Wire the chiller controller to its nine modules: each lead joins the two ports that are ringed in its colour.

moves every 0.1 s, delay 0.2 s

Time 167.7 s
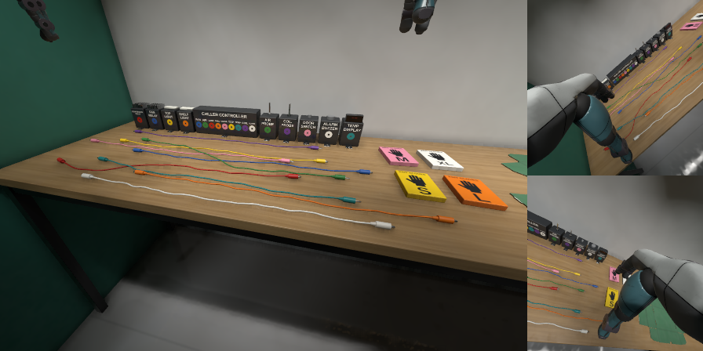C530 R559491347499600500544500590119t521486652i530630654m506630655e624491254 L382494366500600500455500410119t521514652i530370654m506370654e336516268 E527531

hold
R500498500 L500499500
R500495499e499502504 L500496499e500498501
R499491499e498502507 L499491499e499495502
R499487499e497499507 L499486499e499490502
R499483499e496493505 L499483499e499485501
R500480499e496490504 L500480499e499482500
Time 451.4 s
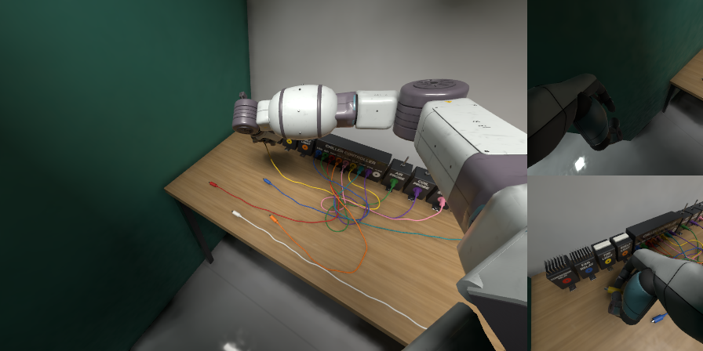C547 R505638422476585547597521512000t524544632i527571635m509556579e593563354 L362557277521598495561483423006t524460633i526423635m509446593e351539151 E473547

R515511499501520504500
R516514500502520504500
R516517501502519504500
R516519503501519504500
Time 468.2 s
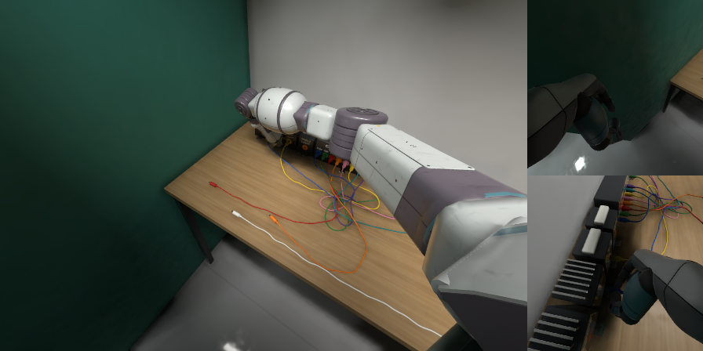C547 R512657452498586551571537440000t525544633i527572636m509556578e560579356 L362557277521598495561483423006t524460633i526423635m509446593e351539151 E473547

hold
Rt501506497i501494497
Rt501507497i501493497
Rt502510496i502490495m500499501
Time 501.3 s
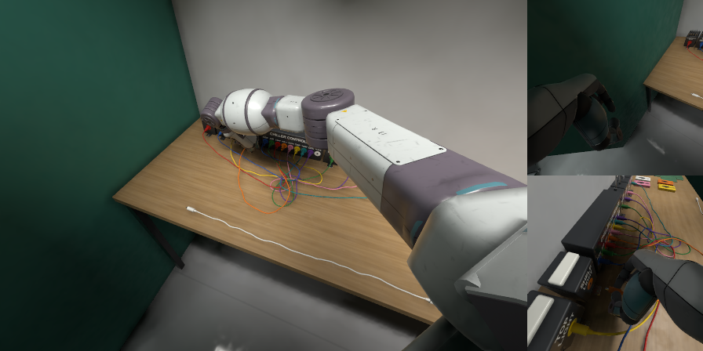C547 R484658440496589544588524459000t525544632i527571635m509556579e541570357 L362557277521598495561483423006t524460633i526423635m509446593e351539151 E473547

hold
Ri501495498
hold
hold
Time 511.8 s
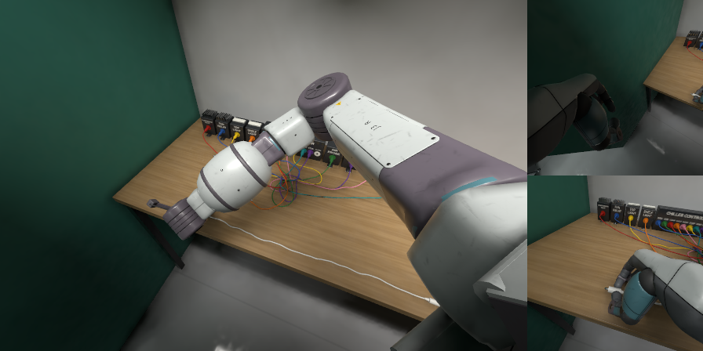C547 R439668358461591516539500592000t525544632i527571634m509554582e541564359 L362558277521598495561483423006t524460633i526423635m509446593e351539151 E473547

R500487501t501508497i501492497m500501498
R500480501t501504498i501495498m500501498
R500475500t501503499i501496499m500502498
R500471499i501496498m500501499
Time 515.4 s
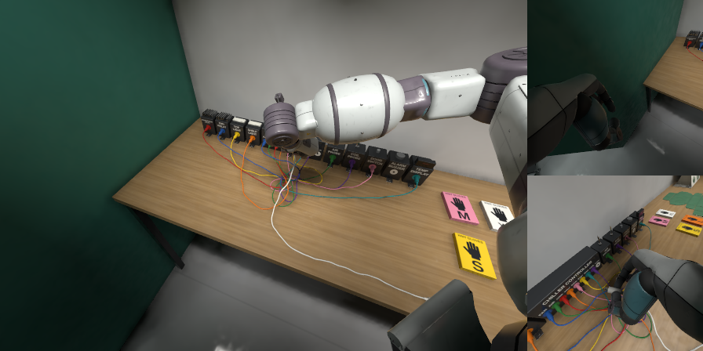C547 R537631394481583552597524497000t525544633i527572635m509556578e621547343 L362557277521598495561483423006t524460633i526423635m509446593e351539151 E473547

R538537515501512502500t501509496i501491495e510510492
R532538517499513503500t502510496i502490495e507510495
R527537521497514505500t502510495
R519533525494515506500t502511495i502489495
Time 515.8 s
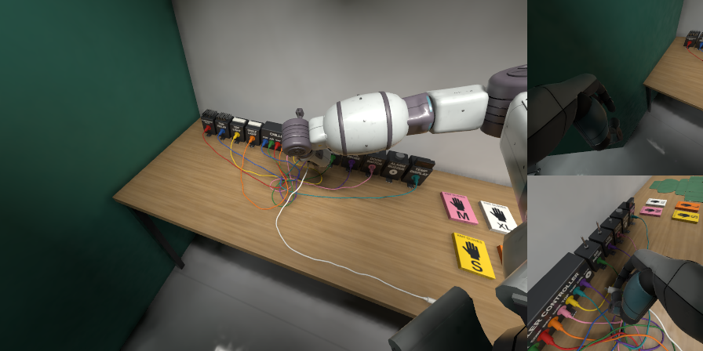C547 R550645399487582555595527482000t525544633i527571635m509556578e626551340 L362558277521598495561483423006t524460633i526423635m509446593e351539151 E473547

R513529526492515506500
R508518523493512505500
R506507518495507504500
R505500511
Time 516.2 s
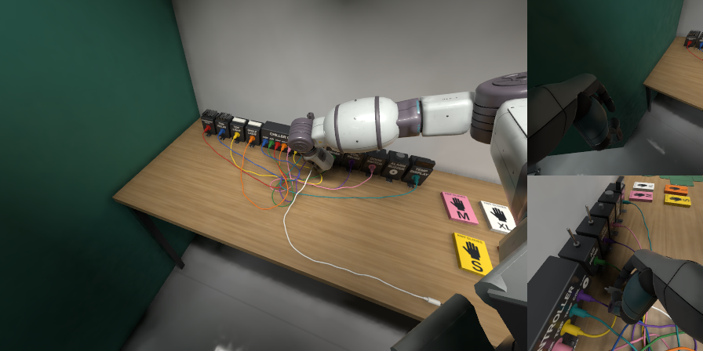C547 R556657409491586550586532461000t525544633i527571636m509556578e622555341 L362558277521598495561483423006t524460633i526423635m509446593e351539151 E473547

R504499507t502509496i502491495
R502499504500500500500t501506497i501494497
Rt501505498i501495498
R499500501
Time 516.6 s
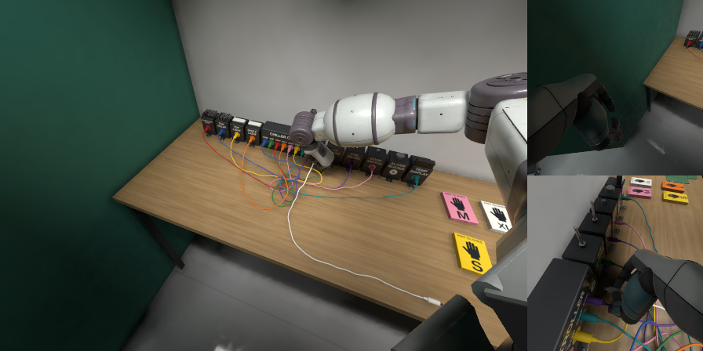C547 R558657413490587548585533458000t525544633i527571636m509556578e621555342 L362557277521598495561483423006t524460633i526423635m509446593e351539151 E473547

hold
Ri501495497
hold
hold
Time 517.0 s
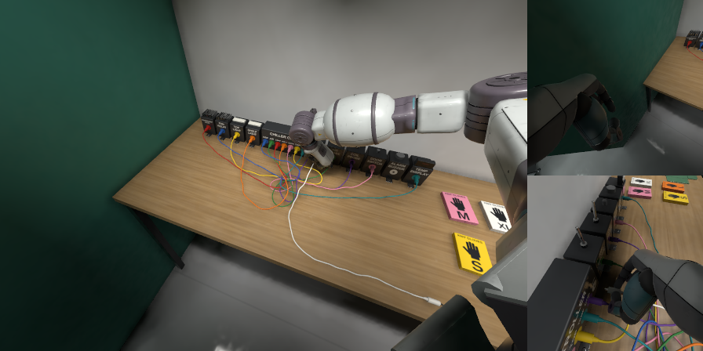C547 R558657413490587548585532458000t525544633i527571636m509556578e621555342 L362558277521598495561483423006t524460633i526423635m509446593e351539151 E473547

R503501507501501500500
R506502513
R506502513
R504500510
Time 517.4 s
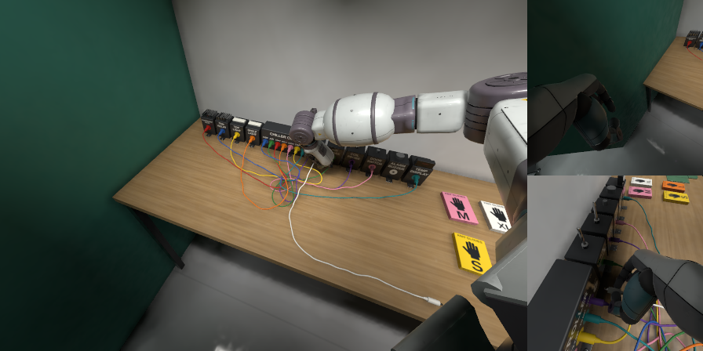C547 R559658416491587549584533457000t525544633i527571636m509556578e621555342 L362558277521598495561483423006t524460633i526423635m509446593e351539151 E473547

R503499507501500499500
R503499505
R501500503
hold
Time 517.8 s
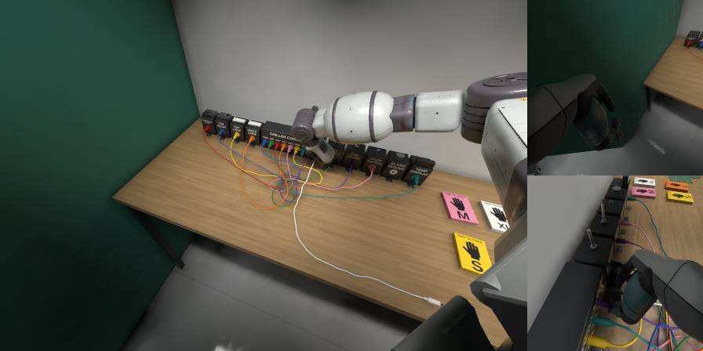C547 R561658419491587549585532458000t525544633i527571636m509556578e620555343 L362558277521598495561483423006t524460633i526423635m509446593e351539151 E473547

Ri501494497
Rt501507497i501493496
Rt502510496i502490495m500500501
R501500501t503517492i503484491m500499502
R501500502t504524486i505477485
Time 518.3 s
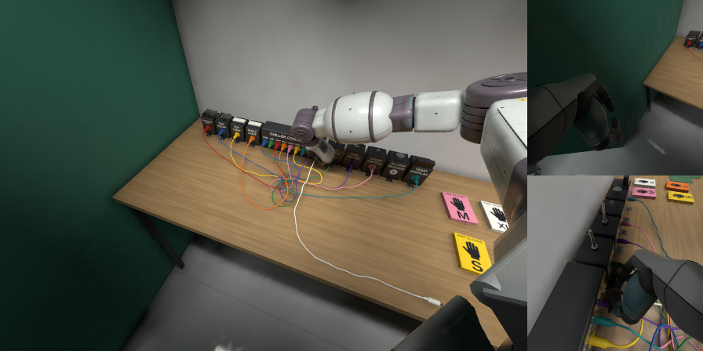C547 R561658419491587549585532458000t524544633i527571635m509556578e620556343 L362558277521598495561483423006t524460633i526423635m509446593e351539151 E473547

R502500503t505526484i506475483
R502500505t505526484m500501499
hold
R502500504t505526484
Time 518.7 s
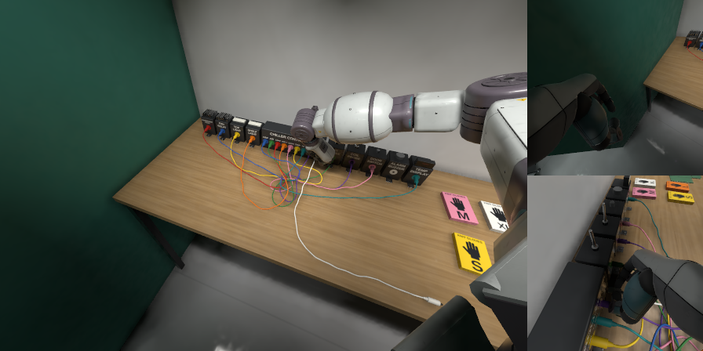C547 R561658420491587549585532458000t524545633i527571636m509555580e620556343 L362558277521598495561483423006t524460633i526423635m509446593e351539151 E473547

hold
hold
R503500505
R504500507
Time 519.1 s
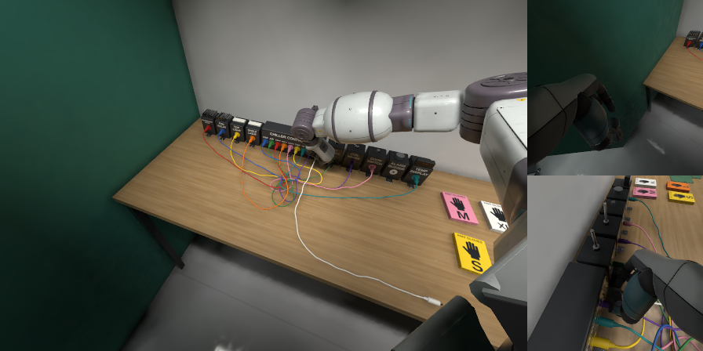C547 R561658420491587549585532458000t524545633i527571636m509556579e620556343 L362558277521598495561483423006t524460633i526423635m509446593e351539151 E473547

R504500509
R504500510
R504500508
R505499507
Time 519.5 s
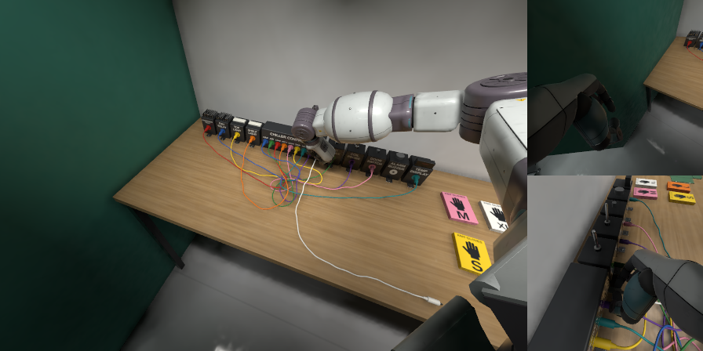C547 R562658422491587549585532458000t523545633i527572636m509556579e620556343 L362558277521598495561483423006t524460633i526423635m509446593e351539151 E473547

R504500508
Re498496502
hold
hold
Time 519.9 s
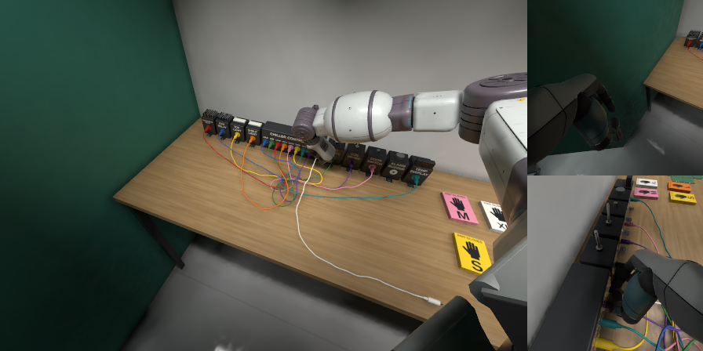C547 R562658422492587549585532458000t523546633i527572636m509556579e620555344 L362558277522598495561483423006t524460633i526423635m509446593e351539152 E473547

hold
R502500503t503514493i503486492
R501500500t501500500i500499500
R500500500t500499500i500501500
R501500500
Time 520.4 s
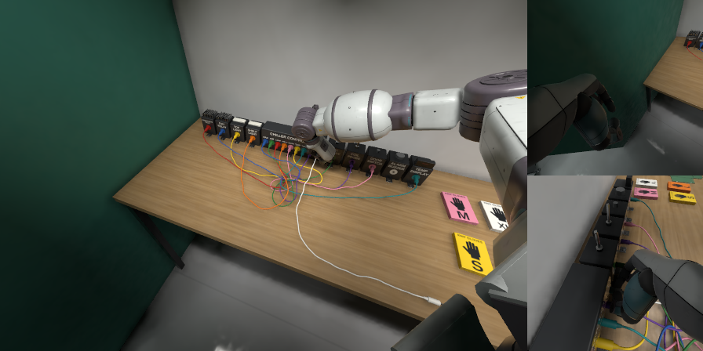C547 R562658422492586550585532458000t523545633i527572636m509556579e620555344 L362557277521598495561483423006t524460633i526423635m509446593e351539151 E473547

R501496498t500499500i500501500
R501491495i500501500
R499482489500498500500t500495499i499505499m500500501
R497474483499496498500t501496500m500499506
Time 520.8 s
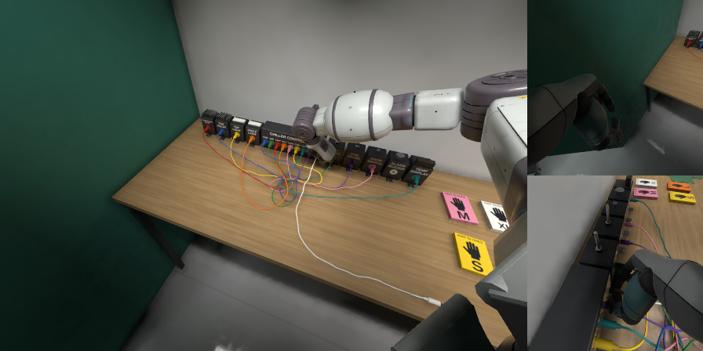C547 R562656420492587549585532458001t523543633i527573636m509556579e621554342 L362557277522598495561483423006t524460633i526423635m509446593e351539151 E473547

R491467477499490495500i500503500m500498509
R486466475499485492500m500498509
R485470479500483491500m500500507
R487477486499482490500m500500505
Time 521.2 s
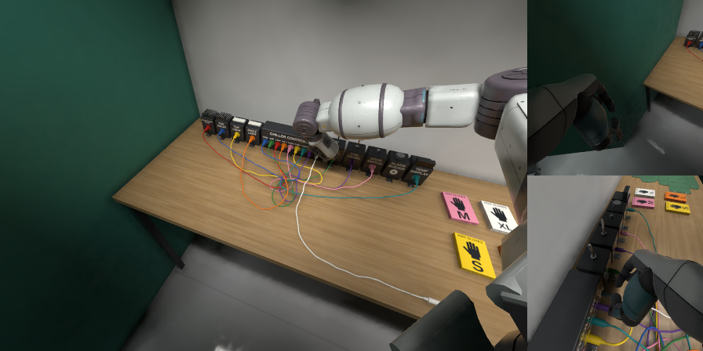C547 R559644412490588547591527469006t523540633i526578636m509554587e625550340 L362557277521598495561483423006t524460633i526423635m509446593e350539151 E473547

R490482492499482490500e499490501
R491484494499482490500t501500500m500500502
R492485496500482491500
R493487496500482491500
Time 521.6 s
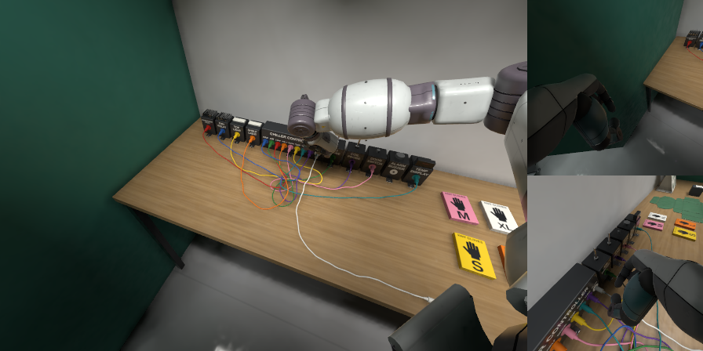C547 R555636408491589545598515490006t523539633i527577636m509554592e626546340 L362558277522598495561483423006t524460633i526423635m509446593e351539151 E473547

R493486497500482491500
R493486497499482490500
R493486498499482490500
R493486498500482491500
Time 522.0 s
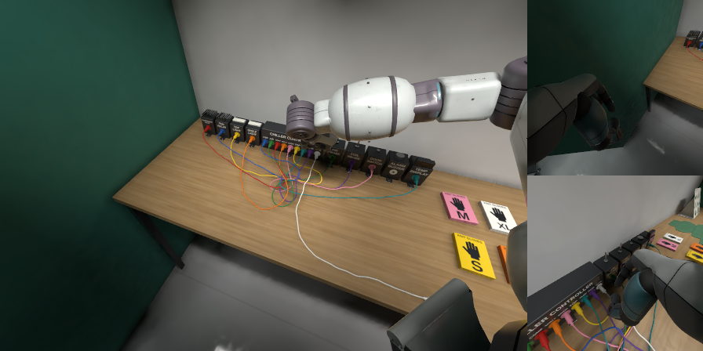C547 R552631406491591541599502516006t524539633i527577636m509554593e627544339 L362558277521598495561483423006t524460633i526423635m509446593e351539151 E473547

R492484498500482491500e504491497
R492482497500482491500
R492479497500481491500
R492478497499482491500
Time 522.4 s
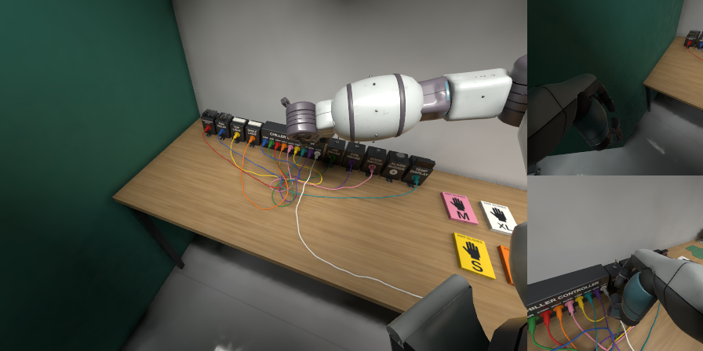C547 R548623405494592538589488543006t524539633i527577636m509554593e628541338 L362558277521598495561483423006t524460633i526423635m509446593e351539151 E473547

R491475497500482491500
R490473497500482491500
R490470498500482491500
R489467498500482491500e509488492
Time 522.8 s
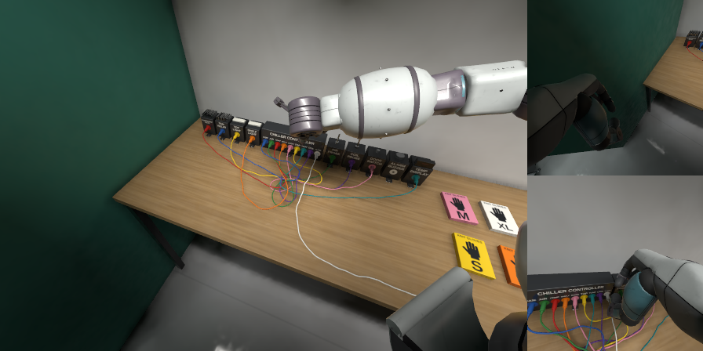C547 R545614403496593536573478565006t524539633i527577636m509554593e632538335 L362558277522598495561483423006t524460633i526423635m509446593e351539151 E473547

R489464499500482491500
R488462498499482491500
R488459497499482491500
R488458495500481491500
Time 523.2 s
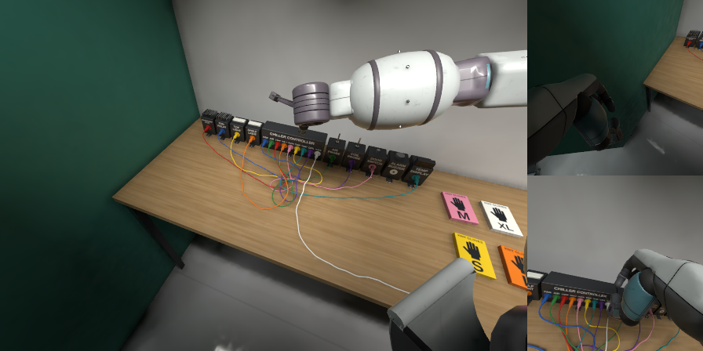C547 R541601403499594535553471579006t524539633i527577636m509554593e636533332 L362557277522598495561483423006t524460633i526423635m509446593e351539151 E473547

R488457494500482491500e508489491
R489458493500482491500e508488491
R490465495500485493500
R493476497499489495500
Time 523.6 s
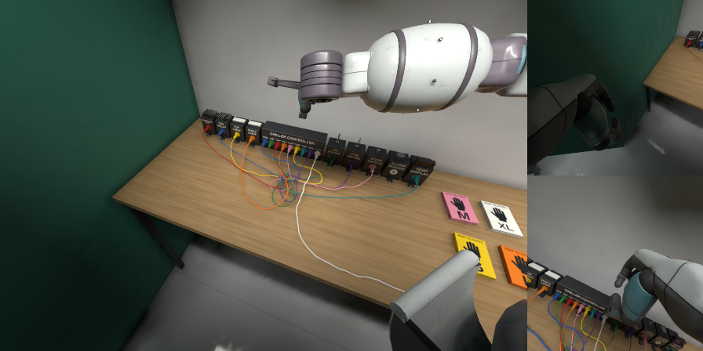C547 R536584401503594534527466590006t524539633i527577636m509554593e639529328 L362557277521598495561483423006t524460633i526423635m509446593e351539151 E473547

R496488499
R499496500500498499500
hold
hold
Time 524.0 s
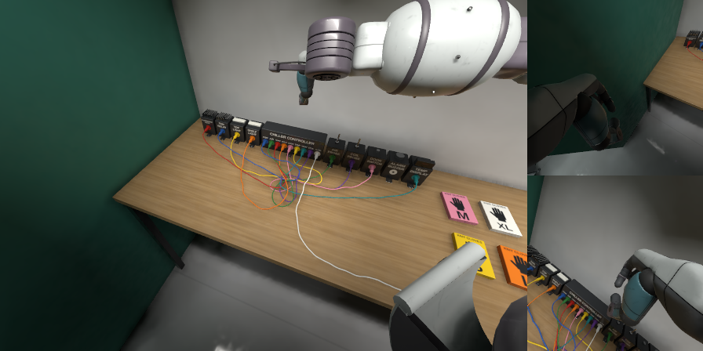C547 R534575399505594534513466593006t524539633i527577636m509554593e640528327 L362558277521598495561483423006t524460633i526423635m509446593e351539151 E473547

hold
B499498493
B496494482
B493490467
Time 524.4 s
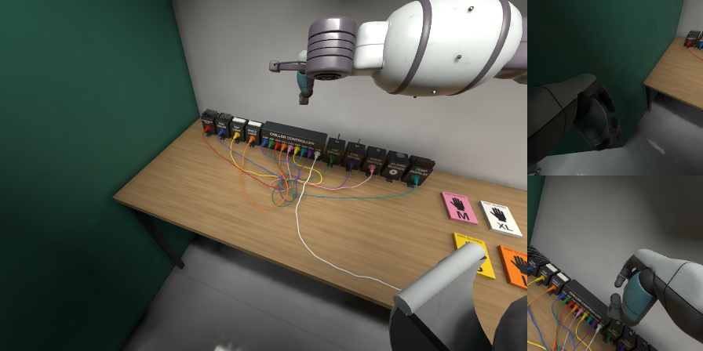C547 R534575399505594534512466593006t524539633i527577636m509554593e640528327 L362558277522598495561483423006t524460633i526423635m509446593e351539151 E473547

B491487454
B489484443
B486481434
B484478427
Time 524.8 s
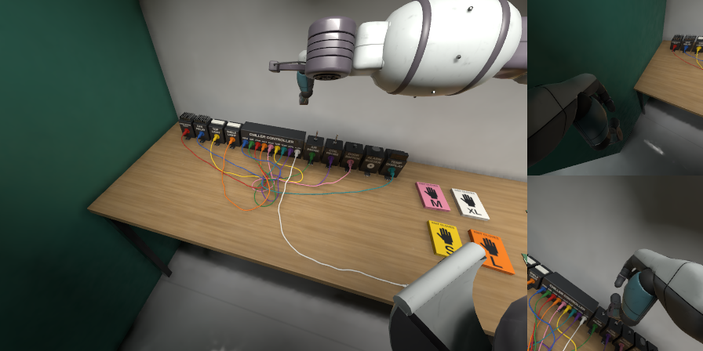C547 R534576399505594534512466593006t524539633i527577636m509554593e640528327 L362558277522598495561483423006t524460633i526423635m509446593e351539151 E473547

B484477422
B484477420
B483478420
B483478423
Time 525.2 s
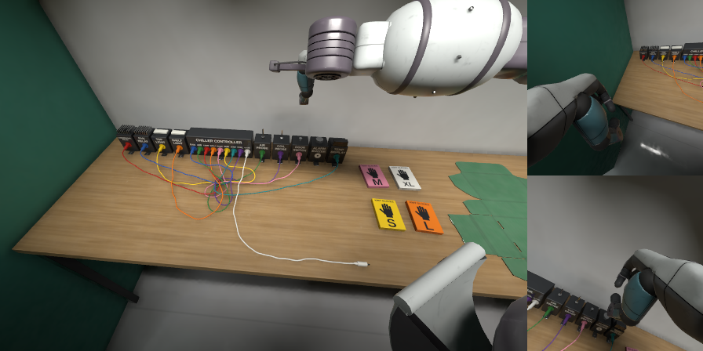C547 R534576399504594534512466593006t524539633i527577636m509554593e640528327 L362558277522598495561483423006t524460633i526423635m509446593e350539151 E473547

B485480429
B487482437
B490485447
B492488459
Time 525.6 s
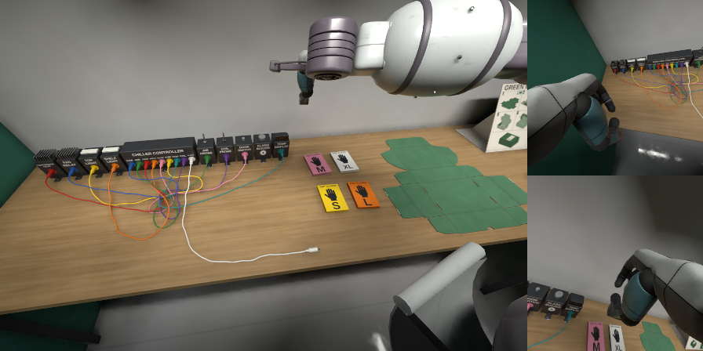C547 R534576399504594534512466593006t524539633i527577636m509554593e640528326 L362557277521598495561483423006t524460633i526423635m509446593e350539151 E473547

B495492472
B497496486
hold
hold
